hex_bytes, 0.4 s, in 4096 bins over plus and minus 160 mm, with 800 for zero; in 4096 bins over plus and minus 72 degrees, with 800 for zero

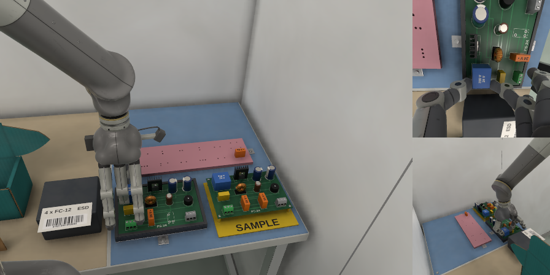R -161 576 511, 2 99 -11, 22 -11 -97, 30, tips 0 -28 176, 30 95 175, 0 25 178, -30 99 175. Base. Camera 633, 4 63 78, 100 -6 0

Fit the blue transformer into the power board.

8007FD811800800800BFD80075B81E8008008008008BD82E800805802800800800
